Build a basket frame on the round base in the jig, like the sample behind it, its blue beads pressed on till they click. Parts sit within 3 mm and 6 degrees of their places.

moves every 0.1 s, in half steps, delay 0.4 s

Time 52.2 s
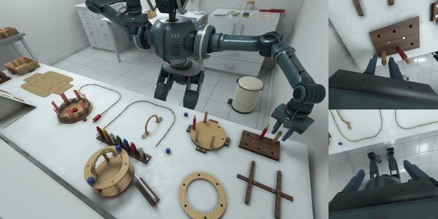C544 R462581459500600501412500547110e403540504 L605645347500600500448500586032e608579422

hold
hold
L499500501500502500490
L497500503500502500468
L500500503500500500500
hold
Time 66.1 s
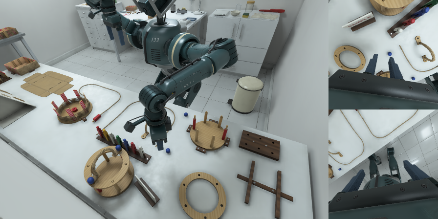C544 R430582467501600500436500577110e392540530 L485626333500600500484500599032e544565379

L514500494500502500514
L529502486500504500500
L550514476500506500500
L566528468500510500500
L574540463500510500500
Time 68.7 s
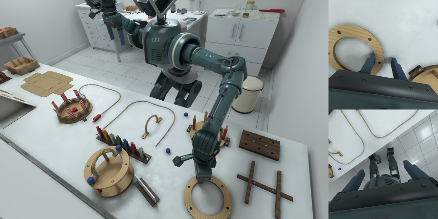C544 R431581467500600500435500576110e393540530 L521657316501600499503501600046e557582379

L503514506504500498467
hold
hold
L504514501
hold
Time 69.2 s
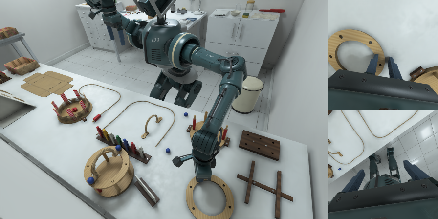C544 R431582467500600500435500576110e392540530 L521657316501600498503502600024e557582379

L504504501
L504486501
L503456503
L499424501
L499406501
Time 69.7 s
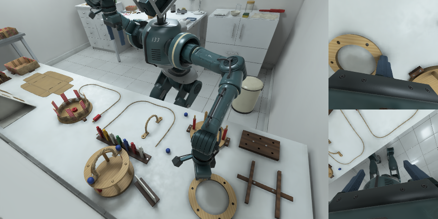C544 R431581467500600500435500576110e392540530 L520657316501600499503501600000e556582379

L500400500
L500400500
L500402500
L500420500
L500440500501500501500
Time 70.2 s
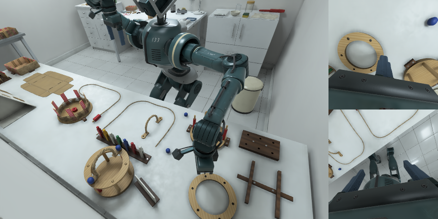C544 R431581467500600501435500576110e393540530 L521643316501600499503501600000e559580381

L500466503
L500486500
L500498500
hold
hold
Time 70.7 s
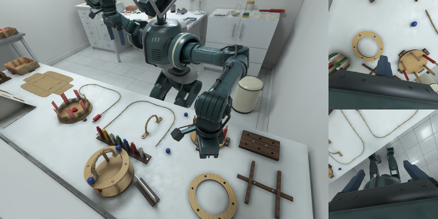C544 R431581467500600500435500576110e393540530 L521621316501600500503500600000e557572382

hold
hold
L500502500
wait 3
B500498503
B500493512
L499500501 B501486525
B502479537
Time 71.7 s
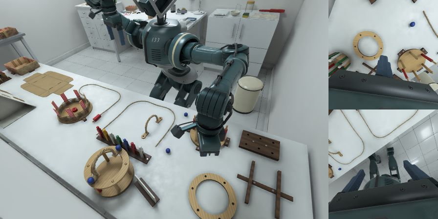C544 R431581467500600500435500576110e393540530 L521619316501600500503500600000e557572382

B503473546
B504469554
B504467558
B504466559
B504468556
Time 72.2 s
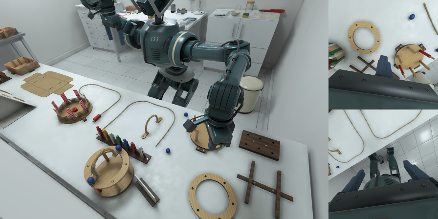C544 R429581466500600501428500569110e384540525 L533619326501600500492500600000e562572395

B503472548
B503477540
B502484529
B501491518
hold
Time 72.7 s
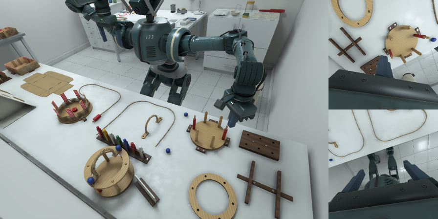C544 R424581464500600501416500555110e371540516 L553619346500600500474500597000e569572417

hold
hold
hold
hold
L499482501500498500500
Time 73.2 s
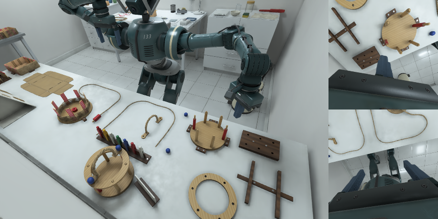C544 R422581463500600501412500548110e364540509 L560619355500600500467500594000e571572430

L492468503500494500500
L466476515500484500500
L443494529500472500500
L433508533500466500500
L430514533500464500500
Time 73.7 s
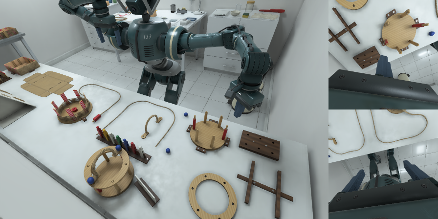C544 R423581463500600501412500548110e364540509 L560617355501600500466500594000e570571429

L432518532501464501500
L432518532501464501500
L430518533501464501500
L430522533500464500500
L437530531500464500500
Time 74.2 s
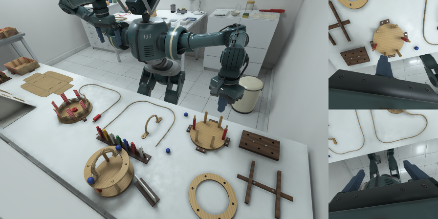C544 R422581463500600501412500548110e364540509 L544617363501600500442501581000e572571432

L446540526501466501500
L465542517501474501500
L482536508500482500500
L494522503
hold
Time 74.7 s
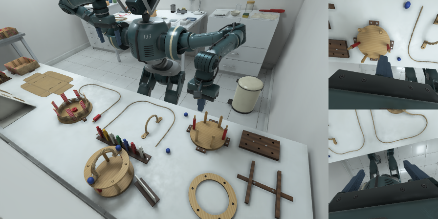C544 R422581463500600501412500548110e364540509 L527623371501600500419501558000e572570432

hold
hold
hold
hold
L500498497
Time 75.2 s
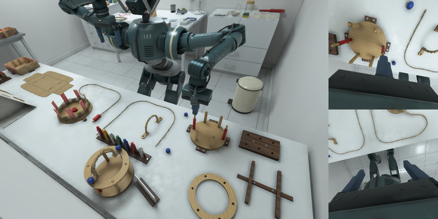C544 R422581463500600501412500548110e364540509 L523630373501600500413501549000e571571430

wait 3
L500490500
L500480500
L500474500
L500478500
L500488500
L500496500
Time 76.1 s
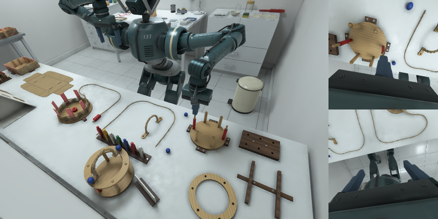C544 R422581463500600501412500548110e364540509 L523629373501600500413501549000e571570430

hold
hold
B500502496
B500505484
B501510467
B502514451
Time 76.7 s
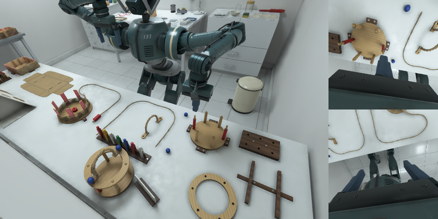C544 R422581463500600501412500548110e364540509 L523624373501600500413501549000e570569431

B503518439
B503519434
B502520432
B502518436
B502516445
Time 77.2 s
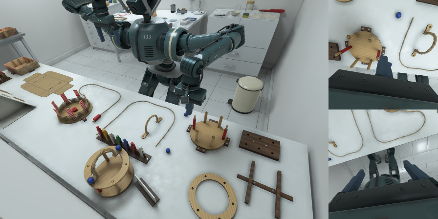C544 R421581466500600501417500556110e367540516 L514624366501600500418501557000e566569420

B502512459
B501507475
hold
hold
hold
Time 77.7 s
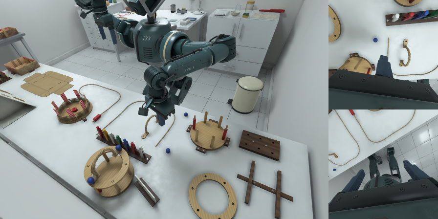C544 R418581472500600500432500574110e377540534 L485624354501600500433501574000e548569394

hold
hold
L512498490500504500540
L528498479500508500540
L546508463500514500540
